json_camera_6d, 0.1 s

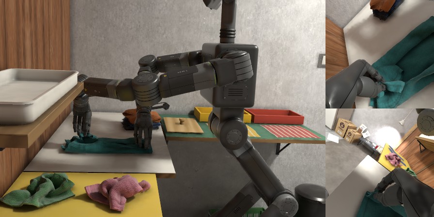R -66 153 1433, -3 100 -3, 10 -3 -99, 0, tips 16 39 125, 20 53 126, 8 50 126, -13 47 122, -28 49 109. L -327 105 1437, -4 100 -2, 8 -1 -100, 0, tips 15 -39 125, 22 -52 126, 3 -49 125, -13 -47 122, -28 -49 110. Base. Camera 1283, 5 -98 -20
{"right": {"position": [-0.066, 0.153, 1.433], "rotation": [0.994, 0.030, 0.101, 0.102, -0.027, -0.994], "gripper": 0.000, "thumb": [0.016, 0.039, 0.125], "index": [0.020, 0.053, 0.126], "middle": [0.008, 0.050, 0.126], "ring": [-0.013, 0.047, 0.122], "little": [-0.028, 0.049, 0.109]}, "left": {"position": [-0.327, 0.105, 1.437], "rotation": [0.996, 0.038, 0.084, 0.085, -0.013, -0.996], "gripper": 0.000, "thumb": [0.015, -0.039, 0.125], "index": [0.022, -0.052, 0.126], "middle": [0.003, -0.049, 0.125], "ring": [-0.013, -0.047, 0.122], "little": [-0.028, -0.049, 0.110]}, "base": [0.000, 0.000, 0.000]}

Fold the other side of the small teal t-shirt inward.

{"right": {"position": [-0.066, 0.157, 1.440], "rotation": [0.995, 0.027, 0.101, 0.102, -0.063, -0.993], "gripper": 0.000, "thumb": [0.020, 0.077, 0.105], "index": [0.020, 0.033, 0.116], "middle": [0.005, 0.038, 0.119], "ring": [-0.013, 0.048, 0.122], "little": [-0.028, 0.050, 0.109]}, "left": {"position": [-0.329, 0.114, 1.457], "rotation": [0.998, 0.044, 0.041, 0.042, -0.041, -0.998], "gripper": 0.000, "thumb": [0.020, -0.077, 0.105], "index": [0.019, -0.029, 0.115], "middle": [0.005, -0.040, 0.120], "ring": [-0.013, -0.048, 0.122], "little": [-0.027, -0.050, 0.109]}, "base": [0.000, 0.000, 0.000]}
